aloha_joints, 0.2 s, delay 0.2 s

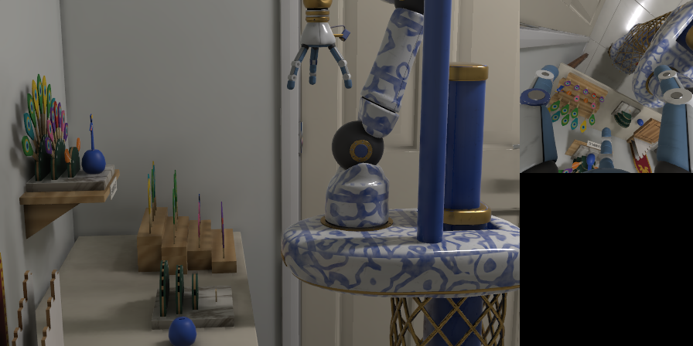R joints 4 -26 -53 102 -20 94 -145, 105 -292 1227, 0 0 -100, 0 100 0, 142, tips 0 -82 147, 71 41 147, -71 41 147. Torso joints 552. Base. Camera 394 1620 1394, -7 -98 -20, -100 8 -1
[0.062, -0.448, -0.929, 1.785, -0.354, 1.632, -2.534, 1.00, 0.000, -0.082, 0.147, 0.071, 0.041, 0.147, -0.071, 0.041, 0.147, 0.552, 0.000, 0.000, 0.000]

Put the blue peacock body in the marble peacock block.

[0.122, -0.522, -0.696, 1.986, -0.328, 1.570, -2.333, 0.85, 0.000, -0.068, 0.146, 0.058, 0.033, 0.147, -0.058, 0.033, 0.147, 0.552, 0.000, 0.000, 0.000]
